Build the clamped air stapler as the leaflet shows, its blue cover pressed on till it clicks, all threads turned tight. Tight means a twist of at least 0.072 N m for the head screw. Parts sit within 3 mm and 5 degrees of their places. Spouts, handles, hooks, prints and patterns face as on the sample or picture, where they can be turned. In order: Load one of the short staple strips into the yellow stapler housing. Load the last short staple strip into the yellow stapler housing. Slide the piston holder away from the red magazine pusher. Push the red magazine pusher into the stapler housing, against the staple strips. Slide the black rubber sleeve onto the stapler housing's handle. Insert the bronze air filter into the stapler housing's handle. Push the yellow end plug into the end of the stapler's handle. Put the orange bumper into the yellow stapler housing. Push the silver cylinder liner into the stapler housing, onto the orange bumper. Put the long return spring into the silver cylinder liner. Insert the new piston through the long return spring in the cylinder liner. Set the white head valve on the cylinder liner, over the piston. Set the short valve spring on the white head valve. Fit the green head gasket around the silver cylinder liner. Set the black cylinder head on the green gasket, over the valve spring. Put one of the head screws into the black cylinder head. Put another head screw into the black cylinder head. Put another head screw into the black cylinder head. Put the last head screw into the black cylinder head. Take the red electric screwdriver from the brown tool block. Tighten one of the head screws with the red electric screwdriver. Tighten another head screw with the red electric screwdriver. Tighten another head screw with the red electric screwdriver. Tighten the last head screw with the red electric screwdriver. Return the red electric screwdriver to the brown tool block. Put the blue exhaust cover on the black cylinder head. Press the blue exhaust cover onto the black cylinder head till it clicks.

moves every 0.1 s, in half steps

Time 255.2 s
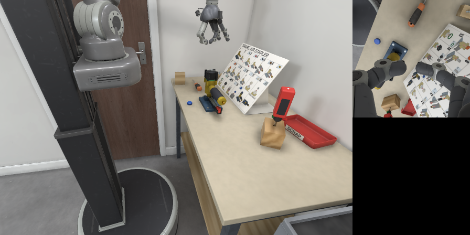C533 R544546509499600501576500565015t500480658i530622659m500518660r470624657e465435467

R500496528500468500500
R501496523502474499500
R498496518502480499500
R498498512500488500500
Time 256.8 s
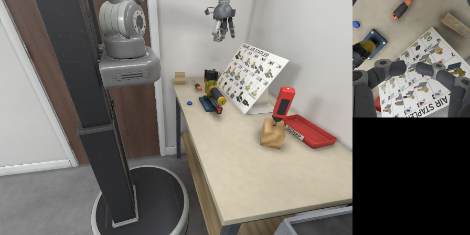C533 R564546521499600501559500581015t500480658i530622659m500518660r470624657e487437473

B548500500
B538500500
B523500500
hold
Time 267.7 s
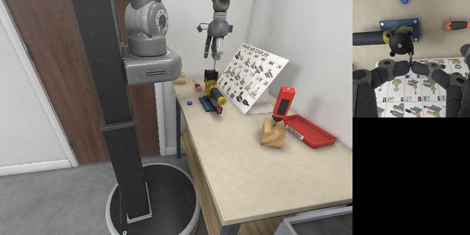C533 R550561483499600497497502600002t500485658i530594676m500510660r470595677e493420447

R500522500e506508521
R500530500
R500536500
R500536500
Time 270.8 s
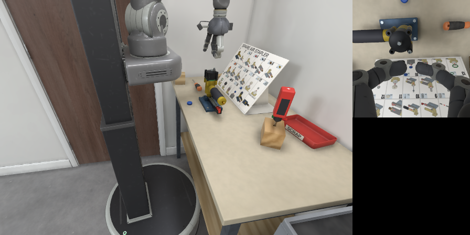C533 R550556484500600498493502600014t500480658i530625657m500517660r470623659e491419444

R510490537499470503500
R514510552501464502500
R515516559502464499500
R516520562502464499500
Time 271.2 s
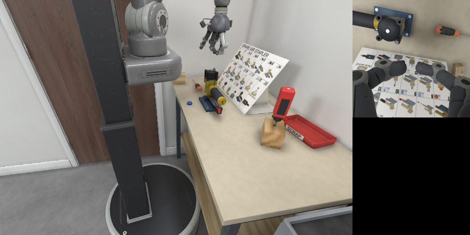C533 R552557494499600498468502595014t500480658i530625657m500517660r470623659e495422451

R518526568502464499500
R520532576502464499500e529530562
R521534580503464501500
R521536580503464501500
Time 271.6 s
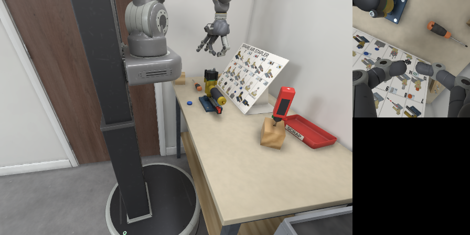C533 R557563510499600498443501582014t500480658i530625657m500517660r470623659e502428464

R523538584502464499500
R523540585504464499500
R522542588504464499500
R523544590502464499500
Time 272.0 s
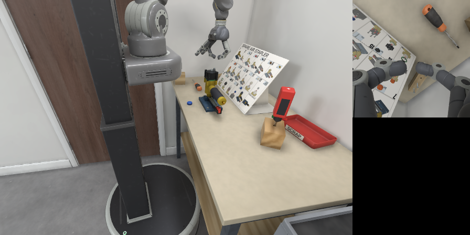C533 R562572529499600499422500563014t500480658i530625657m500517660r470623659e510438477

R524546592502464499500e532560558
R524546592504464499500e530564555
R523544590504466499500e530566548
R523540579504468499500
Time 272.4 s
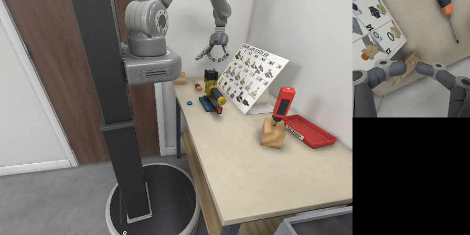C533 R566581547499600499409500543014t500480658i530625657m500517660r470623659e518453489

R520534567504472499500
R514524551502480499500
R509516533502488499500
R505506517
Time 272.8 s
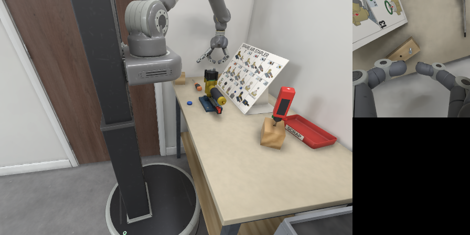C533 R570588561499600499403499524014t500480658i530625657m500517660r470623659e522464495

hold
R500498500502500499500
hold
R500502500
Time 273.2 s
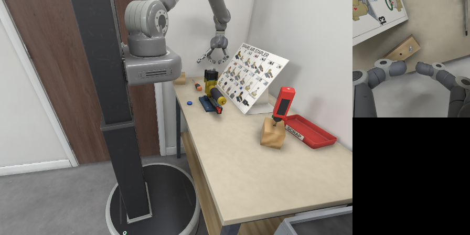C533 R570589562500600500403500524014t500480658i530625657m500517660r470623659e522464495

R499518498
R499536498
R499548498
R499552498
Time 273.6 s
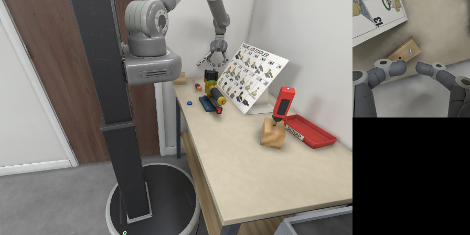C533 R570595562499600500403499524014t500480658i530625657m500517660r470623659e523468497

R499542498
R499530498
R500524500
R500522500
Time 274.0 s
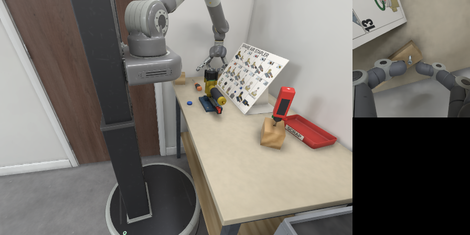C533 R570603562500600500403500524014t500480658i530625657m500517660r470623659e525473499

R500512500
hold
hold
hold
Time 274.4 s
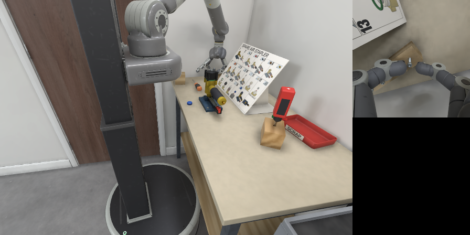C533 R569605562500600500403500524014t500480658i530625657m500517660r470623659e525473499

Rt500505500m500495500r500502498
Rt500506500
Rm500495500
Rt500504500m500494500
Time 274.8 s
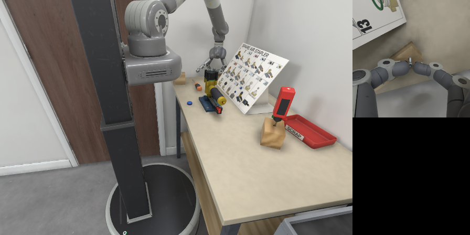C533 R570605562500600500403500524004t500485658i530625657m500513660r470622659e525473499

Rt500504500m500495500
Rt500504500m500495500
Rt500500499m500498498
Rt500502497i500497502m500494496r500501499
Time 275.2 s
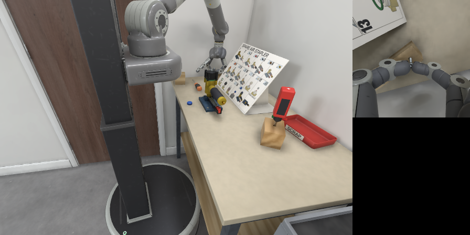C533 R570605562500600500403500524001t500486659i530625657m500511662r470622659e525473499

Rt500503496i500493506m500492494r500496503
Rt500504496i500493506m500492495r500492506
Rt500505497i500492506r500492506
R500498500i500492506m500492496r500495504
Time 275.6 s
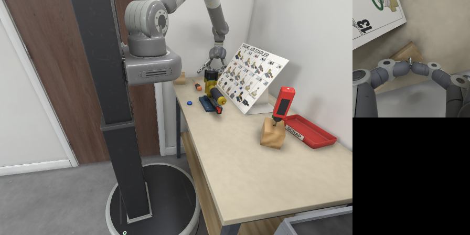C533 R570605562500600500403500524002t500485658i530617663m500510660r470611668e525473499

R500488500i500492506r500499501
R500478500i500492505
R500472500i500492505r500499500
R500472500i500492505
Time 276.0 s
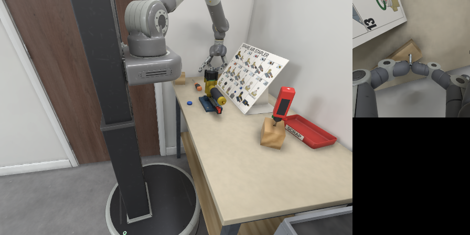C533 R570600562500600500403500524001t500485658i530606671m500510660r470607671e525471498

R499474498i500492505e487484499
R501472497e487484499
R499466498e491480493
R498458494499504498500e491474488
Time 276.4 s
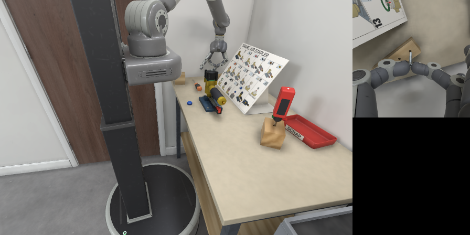C533 R570593561500600500403500524001t500485658i530600675m500510660r470602674e522467497

R498450484499516498500e484462483
R494448470500528500500e481454480
R491448456500534500500
R489450446500536500500
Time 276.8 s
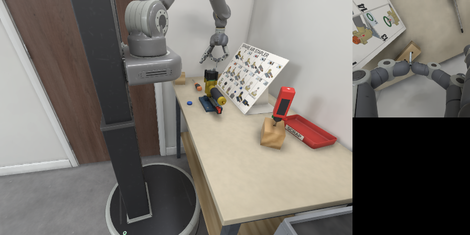C533 R568582554501600501410501544001t500485658i530599675m500510660r470602674e518456492

R488452438498536501500
R488454432499536503500
R486456428498538501500
R487458423498538501500
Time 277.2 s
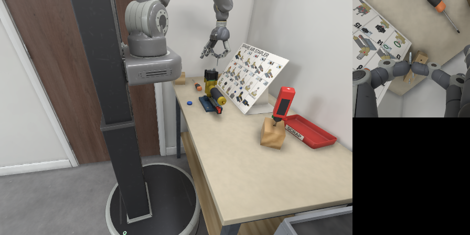C533 R565572539501600501427500568001t500485658i530599675m500510660r470602674e512444483

R483460421498536501500
R485462418498536501500e464452452
R486464415500536500500e464456452
R483466414498536501500
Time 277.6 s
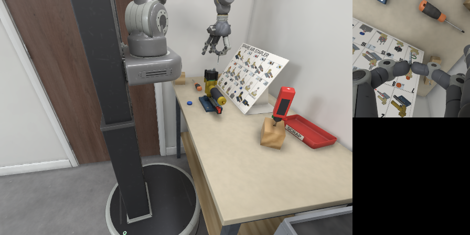C533 R562564520501600501448500586001t500485658i530599675m500510660r470602674e504433471

R483468414498538501500
R485468413498538501500
R484470416499536503500
R483474419499536503500
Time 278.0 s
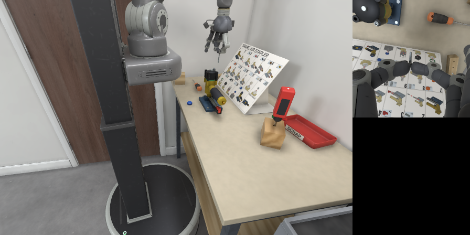C533 R558557502501600501475499597001t500485658i530599675m500510660r470602674e498425458

R483478421498538501500
R484482422498536501500
R486486426498536501500
R485490431498538501500
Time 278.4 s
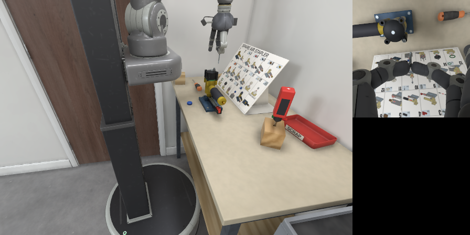C533 R555553485501600501504499600001t500485658i530599675m500510660r470602674e492420445

R486494437498536501500
R487498445498536501500
R491506456498532501500
R494512468500528500500
